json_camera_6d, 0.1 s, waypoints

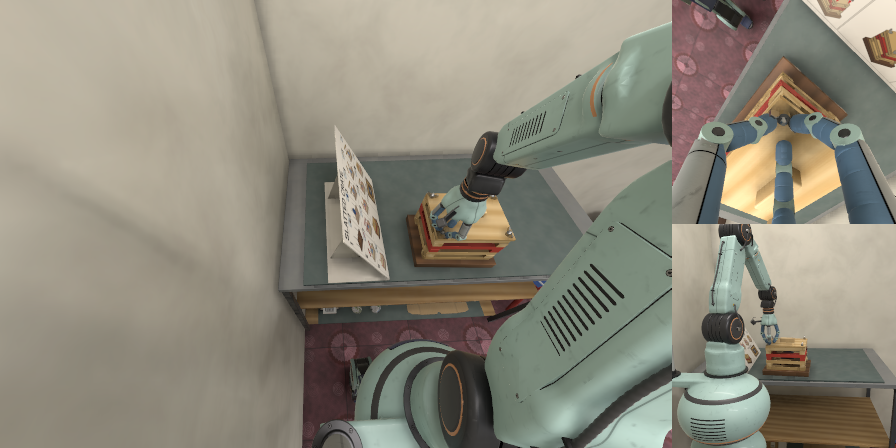R 295 12 639, 0 54 84, -16 -83 53, 21, tips 0 -17 146, 13 8 147, -20 11 147. Base. Camera 737, 0 -54 -84
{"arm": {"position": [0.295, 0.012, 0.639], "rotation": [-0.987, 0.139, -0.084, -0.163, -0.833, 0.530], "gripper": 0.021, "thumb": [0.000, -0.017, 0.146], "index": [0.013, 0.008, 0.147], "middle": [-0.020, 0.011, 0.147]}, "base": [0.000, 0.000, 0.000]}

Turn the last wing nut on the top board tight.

{"arm": {"position": [0.297, 0.013, 0.638], "rotation": [-0.982, -0.155, 0.105, 0.187, -0.828, 0.528], "gripper": 0.017, "thumb": [0.000, -0.017, 0.147], "index": [0.010, 0.007, 0.146], "middle": [-0.020, 0.011, 0.147]}, "base": [0.000, 0.000, 0.000]}
